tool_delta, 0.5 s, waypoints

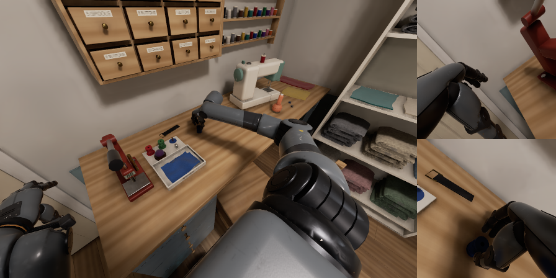R -57 504 656, -1 100 0, -64 0 77, 39, tips 17 19 124, 26 75 125, 6 75 124, -15 75 121. L -433 401 160, -28 90 33, 59 43 -68, 96, tips 17 13 122, 29 -106 123, 6 -107 125, -18 -107 121. Base. Head -41 43. Camera 557, 0 69 73, 100 0 0

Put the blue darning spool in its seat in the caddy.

R501499516500500500499t500501500i500498500m500499500r500498500 B500500500
